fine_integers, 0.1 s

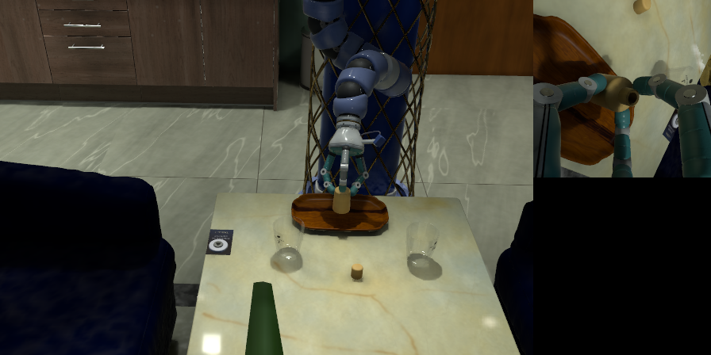R 732 -151 801, 70 -8 -71, 24 -91 35, 33, tips 0 -27 146, 18 11 144, -22 13 146. Camera 1945 -290 1635, -83 -3 -55, -4 100 0
73237,-15077,80147,26544,5308,10519,3342,0,-2684,14626,1842,1059,14442,-2249,1314,14592

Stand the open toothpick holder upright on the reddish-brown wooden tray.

71763,-15057,78855,26528,5175,10329,1857,0,-2217,14487,1803,1012,14425,-1847,807,14404
